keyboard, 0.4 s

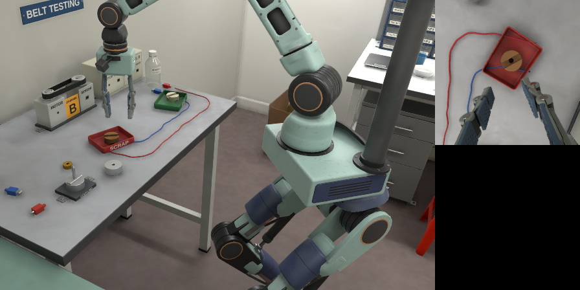R -251 572 1099, -1 100 0, -100 -1 -2, 52. Base. Camera 659, 3 52 85, 100 -6 0

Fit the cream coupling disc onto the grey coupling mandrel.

> d40 r1 w84 e16
